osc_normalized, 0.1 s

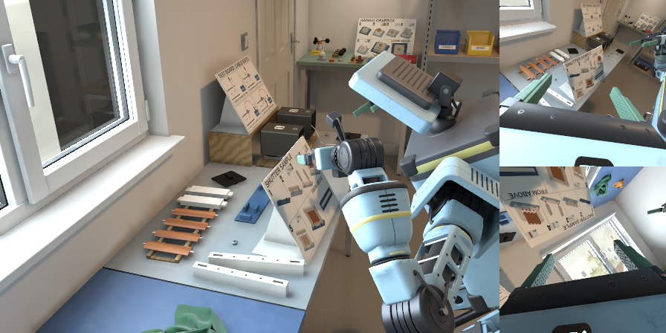R 380 -297 391, 59 73 -36, -59 69 42, 110. L 377 263 453, 53 -75 -39, -82 -58 0, 110. Base. Camera 123 1293 914, 36 -83 -42, -92 -39 -3

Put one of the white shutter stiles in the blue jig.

[0.000, 0.000, 0.000, 0.000, 0.000, 0.000, -1.00, 0.000, 0.000, 0.000, 0.000, 0.000, 0.000, -1.00, 0.172, -0.076, 0.009]
